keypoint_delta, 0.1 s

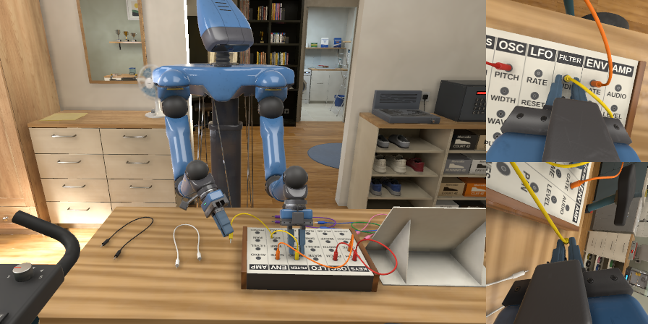R -45 544 843, 47 67 -58, 34 -74 -58, 10. L 167 587 808, 0 87 -50, -100 0 0, 21. Base. Camera 1469, 0 35 94, 100 -1 0

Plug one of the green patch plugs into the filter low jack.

R507480498505495497498510508 L500478508494499499508499499 B500500500
